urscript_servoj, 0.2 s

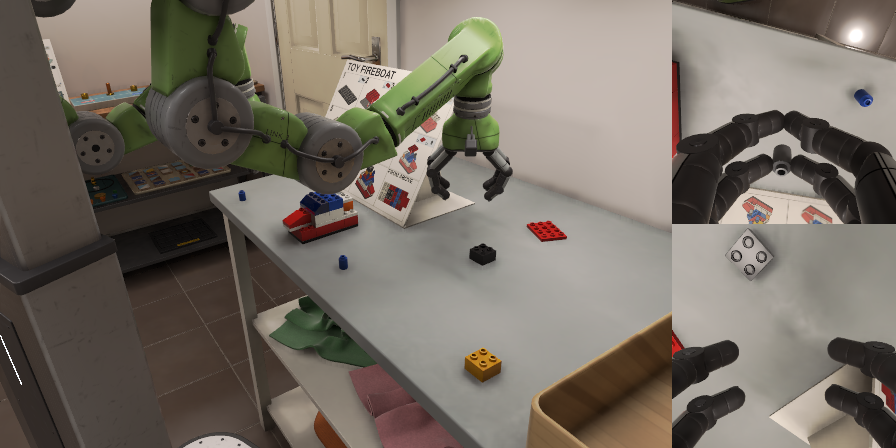R joints 20 -12 63 64 129 144 -12, 493 -320 97, 10 6 -99, -45 89 1, 58, tips 18 -37 138, 18 37 137, -18 37 137, -18 -37 137. L joints -17 -38 68 91 117 150 35, 394 107 110, 13 -2 -99, 16 99 0, 0, tips 18 6 146, 18 -7 146, -18 -15 146, -18 13 146. Torso joints 706. Base. Camera -314 -684 469, 69 58 -44, 61 -79 -7
servoj([0.3423, -0.2037, 1.0942, 1.1213, 2.2433, 2.5149, -0.2009]) # right
rq_move(138) # right
set_thumb([0.018, -0.037, 0.138]) # right
set_index([0.018, 0.037, 0.137]) # right
set_middle([-0.018, 0.037, 0.137]) # right
set_ring([-0.018, -0.037, 0.137]) # right
servoj([-0.2944, -0.6586, 1.1901, 1.5853, 2.0407, 2.6223, 0.6134]) # left
rq_move(255) # left
set_thumb([0.018, 0.006, 0.146]) # left
set_index([0.018, -0.007, 0.146]) # left
set_middle([-0.018, -0.015, 0.146]) # left
set_ring([-0.018, 0.013, 0.146]) # left
set_torso([0.706])
set_base([0.000, 0.000, 0.0000])

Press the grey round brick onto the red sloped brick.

servoj([0.4096, -0.0041, 1.0142, 0.9403, 2.2665, 2.4511, -0.3290]) # right
set_thumb([0.018, -0.036, 0.137]) # right
set_index([0.018, 0.037, 0.138]) # right
set_ring([-0.018, -0.036, 0.137]) # right
servoj([-0.4404, -0.6312, 1.1612, 1.5989, 2.0359, 2.6374, 0.6818]) # left
set_thumb([0.018, 0.005, 0.145]) # left
set_index([0.018, -0.004, 0.144]) # left
set_middle([-0.018, -0.010, 0.145]) # left
set_ring([-0.018, 0.008, 0.144]) # left
